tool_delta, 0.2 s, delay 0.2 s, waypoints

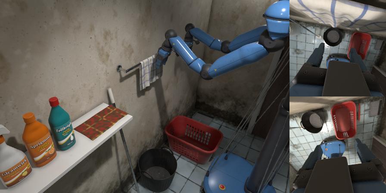R 352 631 1615, 0 100 0, 59 0 81, 94. L 108 572 1291, -24 96 18, 59 0 81, 72. Camera 1776, 0 54 84, 100 0 0

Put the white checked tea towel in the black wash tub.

R501500500 L520522455500532500500
